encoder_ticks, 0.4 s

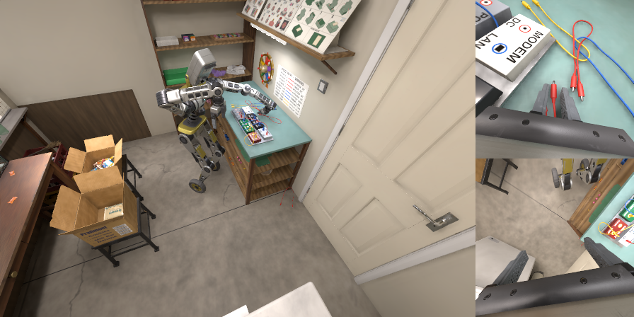R joints -16 135 39 99 -45 96 -147, 370 -283 1192, 0 0 -100, 0 100 0, 110. L joints 78 32 -125 29 -81 102 150, 423 483 816, -65 31 -69, 43 90 -1, 23. Torso joints 395. Base. Camera 834 -1120 1882, -25 63 -73, 92 39 2
1870,3580,2487,3170,1535,3146,374,110,2941,2413,629,2382,1125,3211,3751,23,395,0,0,2048

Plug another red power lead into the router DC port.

1870,3580,2487,3170,1535,3146,374,110,2941,2413,629,2382,1126,3211,3751,0,395,0,0,2048
